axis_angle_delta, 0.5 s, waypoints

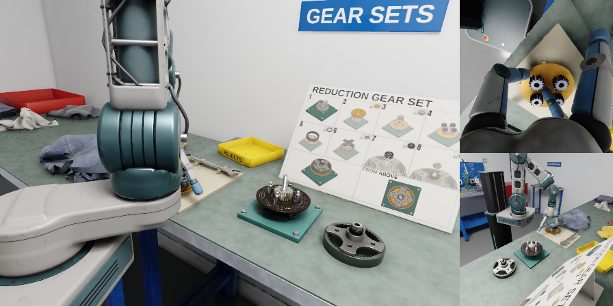R 372 -67 41, 0 0 -100, 91 -41 0, 39, tips 0 -29 157, 117 0 145, 0 29 157, -116 0 145. Base. Camera -241 -349 371, 92 17 -36, 20 -98 4

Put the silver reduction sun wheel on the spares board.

position: 0.0 0.0 0.9; gripper: 4.0; index: 0.7 0.0 -0.7; middle: 0.0 0.1 0.1; ring: -0.7 0.0 -0.6
base: 0.0 0.0 0.0
